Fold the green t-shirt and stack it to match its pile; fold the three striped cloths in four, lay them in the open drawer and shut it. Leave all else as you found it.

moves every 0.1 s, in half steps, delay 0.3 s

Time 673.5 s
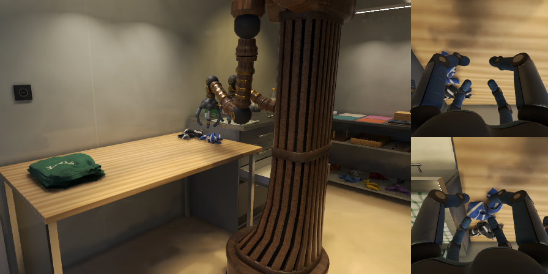C514 R543591768490599510400490499070t500455679i545500678m500545679r455500679e623564700 L504591728490599510501510400070t500545679i545500679m500455679r455500679e549561633

R478526489496530499500t500503500i497500500m500497500r502500500 L479504468499516502500
R481526489496528499500t500504499i495500499m500495499r506500498 L480504469499516502500
R483526490496528499500t500497502i504500502m500503502r496500502 L483504468499516502500
R483526490496528499500t500500501i499500500m500499500r502500500 L483502468499516502500
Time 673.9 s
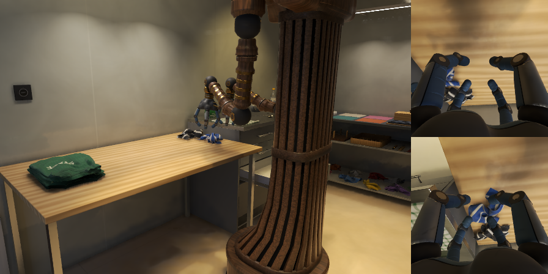C514 R539596766493599508402492517058t500461677i538500677m500538677r463500677e622564701 L501592723490599510491509401070t500545679i545500679m500455679r455500679e548562629

R480524491497528498500t500504499i493500498m500493498r508500498 L482502470498516503500
R480526491495528497500t500500501i501500500m500501500r499500500 L482504470498514503500
R481526489494528498500t500505498i494500498m500494498r506500498 L484504471497514500500
R481526489496528499500t500499501i503500502m500503502r496500502 L482504470497516500500
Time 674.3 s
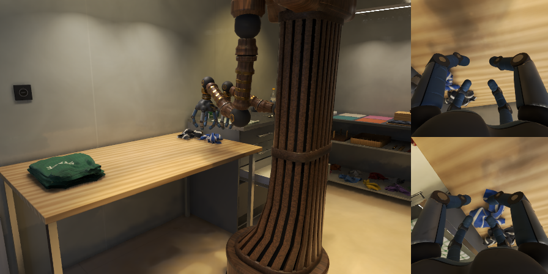C514 R535602764496600506408494538059t500460678i538500678m500538678r462500678e620563703 L497592717490599510478508403070t500545679i545500679m500455679r455500679e546563624

R481526489496528499500t500502499i498500500m500498500r502500500 L482502470499516502500
R480526491496528499500t500507498i490500497m500490497r510500497 L482502470499516502500
R481522492496526499500t500500501i500500501m500500501r500500501 L484502471499514502500
R490514493497514500500t500505498i492500497m500492497r508500497 L491502481499508502500
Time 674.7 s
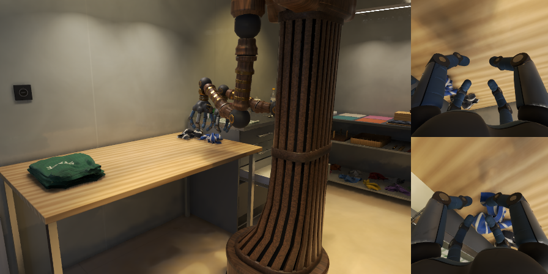C514 R531609762499600503419498558052t500463678i535500677m500535677r466500677e617563705 L493594710490599510467506406070t500545679i545500679m500455679r455500679e545564619

R500504497499504502500t500496502i507500503m500507503r492500503
hold
hold
R501498498
